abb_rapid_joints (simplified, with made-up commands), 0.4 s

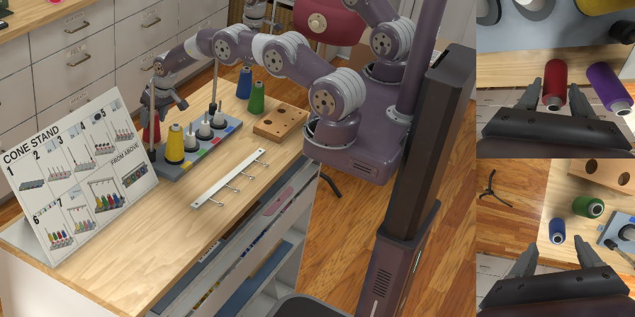R joints 15 56 20 55 0 48 -40, 566 -328 132, 0 0 -100, -42 91 0, 71. L joints -9 75 15 41 2 34 -8, 654 91 58, 26 -6 -96, 26 97 1, 55. Torso joints 875. Base. Camera -371 1495 1188, 37 -72 -59, -85 -51 9
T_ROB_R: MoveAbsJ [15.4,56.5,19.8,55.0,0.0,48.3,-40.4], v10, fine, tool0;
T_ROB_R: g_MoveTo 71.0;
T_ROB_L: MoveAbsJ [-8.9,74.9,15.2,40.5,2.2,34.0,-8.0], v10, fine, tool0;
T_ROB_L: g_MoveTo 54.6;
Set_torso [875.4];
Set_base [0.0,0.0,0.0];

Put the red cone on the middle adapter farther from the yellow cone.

T_ROB_R: MoveAbsJ [15.4,56.4,19.9,55.1,0.0,48.3,-40.4], v10, fine, tool0;
T_ROB_L: MoveAbsJ [-8.9,73.5,15.6,41.5,2.2,34.0,-8.0], v20, fine, tool0;
T_ROB_L: g_MoveTo 39.8;
Set_base [-0.1,0.2,0.0];
